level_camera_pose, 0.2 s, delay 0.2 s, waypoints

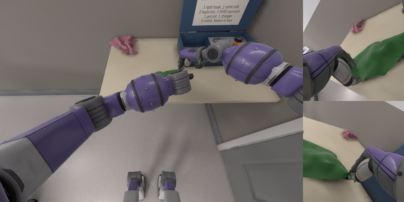R 160 452 477, -10 99 14, -58 -17 80, 0, tips 14 35 125, 19 49 125, 4 49 126, -12 47 122. L 17 478 344, -8 99 8, 66 12 -74, 32, tips 15 -24 124, 21 -70 125, 4 -71 125, -13 -71 122. Base. Head 0 60. Camera 1286, 0 87 50, 100 0 0
R540613369490599514442483580000t500500500i500500500m500500500r500500500 L504620336492599508566512426032t500500500i500500500m500500500r500500500 B500500500 E500500

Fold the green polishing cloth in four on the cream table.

R540613369490598514442483580000t503523491i500489495m501492496 L506621336492599508565511425032
